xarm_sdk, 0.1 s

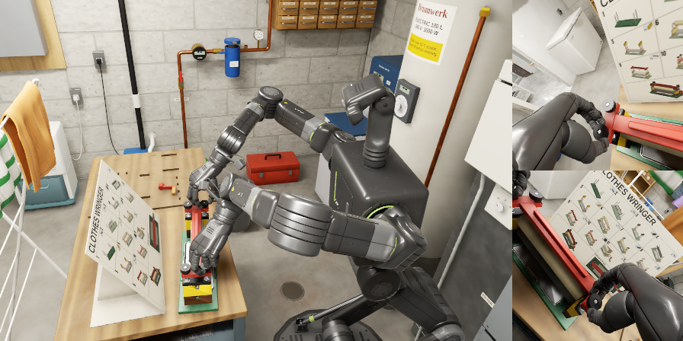R 489 -149 152, 0 0 -100, 93 37 -1, 19, tips 14 30 124, 24 63 126, 7 64 125, -10 41 57, -22 41 52. L 483 121 152, 0 0 -100, -71 -70 0, 19, tips 15 -29 124, 24 -62 126, 6 -63 125, -10 -41 57, -22 -41 52. Base. Camera 443 807 881, -10 -84 -54, -99 10 3
right.set_servo_cartesian([489.0, -149.3, 151.9, -179.7, 0.1, 111.5])
right.set_gripper_position(165)
right.move_thumb(14.3, 29.8, 124.3)
right.move_index(24.1, 63.1, 125.7)
right.move_middle(6.5, 63.7, 125.0)
right.move_ring(-9.5, 41.1, 56.8)
right.move_little(-21.6, 41.3, 51.6)
left.set_servo_cartesian([482.6, 120.7, 152.3, -179.9, 0.0, -45.4])
left.set_gripper_position(166)
left.move_thumb(15.4, -29.0, 123.9)
left.move_index(23.7, -62.4, 125.8)
left.move_middle(6.3, -63.0, 125.1)
left.move_ring(-9.6, -41.1, 57.4)
left.move_little(-21.6, -41.2, 52.1)
base.move(0.0, 0.0, 0.0)

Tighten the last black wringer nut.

right.set_servo_cartesian([489.6, -149.2, 152.1, -179.6, 0.0, 84.7])
right.set_gripper_position(35)
right.move_thumb(17.0, 46.8, 119.2)
right.move_index(22.3, 53.9, 122.7)
right.move_middle(6.2, 56.8, 122.5)
right.move_ring(-10.1, 41.6, 56.4)
right.move_little(-21.3, 41.1, 51.9)
left.set_servo_cartesian([482.6, 121.0, 152.2, -180.2, 0.0, -71.5])
left.set_gripper_position(33)
left.move_thumb(16.0, -44.3, 119.0)
left.move_index(22.0, -53.4, 122.7)
left.move_middle(6.1, -55.3, 122.2)
left.move_ring(-9.7, -41.2, 57.1)
left.move_little(-21.3, -41.4, 51.5)
base.move(0.1, -0.1, 0.0)
